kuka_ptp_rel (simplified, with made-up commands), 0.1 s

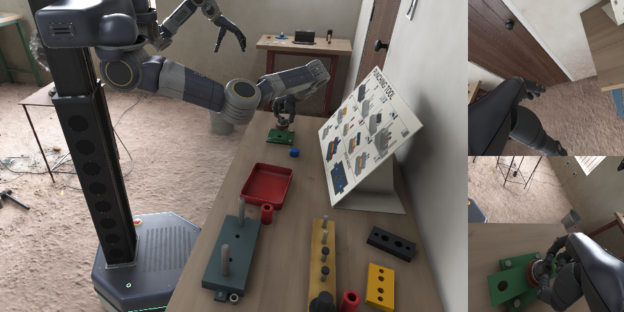R joints 12 75 -72 40 104 -87 -87, 567 -36 888, 1 0 -100, -38 93 0, 8, tips 17 30 107, 20 62 108, 6 45 63, -10 43 56, -22 41 51. L joints 78 73 -54 116 70 -96 24, 425 337 1052, 0 0 -100, -100 0 0, 96, tips 15 12 123, 21 -106 124, 4 -106 125, -13 -107 122, -28 -104 102. Torso joints 550. Base. Camera 227 -1031 1425, 13 82 -55, 99 -15 0

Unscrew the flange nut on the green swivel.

R: PTP_REL {A1 0.01, A2 -0.01, A3 0.15, A4 -0.20, A5 0.00, A6 -0.23, A7 -0.63}
R: GRIP(0.0)
L: PTP_REL {A1 -0.02, A2 0.06, A3 0.04, A4 0.12, A5 0.03, A6 -0.07, A7 0.14}
